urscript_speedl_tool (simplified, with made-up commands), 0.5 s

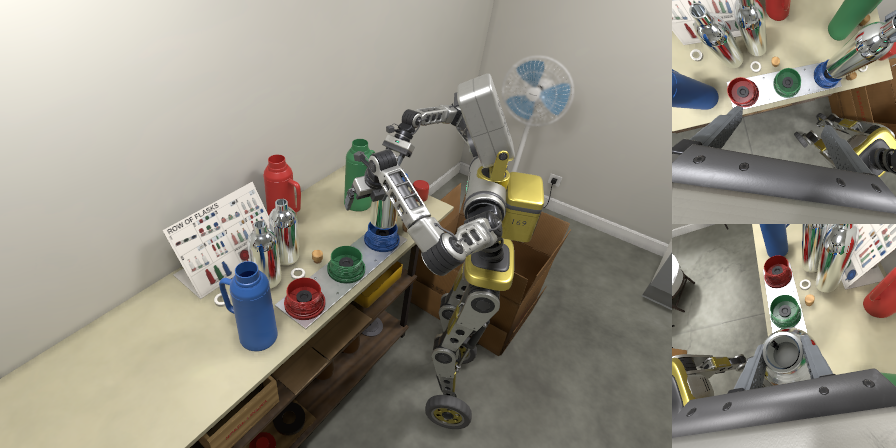R 199 943 1458, -43 77 -47, -75 -1 66, 47. L 91 826 1095, -16 91 39, 92 0 39, 110. Base. Camera 2106, 0 64 77, 100 0 0

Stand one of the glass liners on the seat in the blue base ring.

right: speedl(in_tool([-0.032, 0.000, 0.035, 0.01, 0.02, 0.01]), a=5)
right: rq_move(172)
left: speedl(in_tool([0.000, 0.000, 0.000, 0.00, 0.00, 0.00]), a=5)
left: rq_move(0)
set_base([0.000, 0.000, 0.000])
